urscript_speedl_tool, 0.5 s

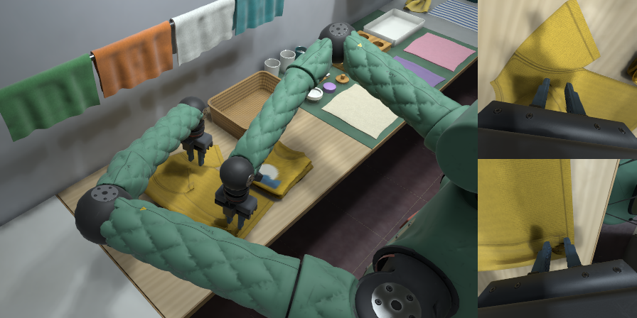R 6 979 705, -1 100 0, 86 0 -51, 26. L -126 980 958, 0 100 0, 86 -1 -52, 30. Base. Camera 1027, 1 71 70, 100 -2 0

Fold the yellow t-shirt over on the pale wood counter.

speedl(in_tool([0.018, 0.007, -0.017, 0.01, 0.01, -0.09]), a=5) # right
rq_move(195) # right
speedl(in_tool([0.013, 0.001, -0.016, 0.00, 0.00, -0.10]), a=5) # left
rq_move(185) # left
set_base([0.000, 0.000, 0.000])
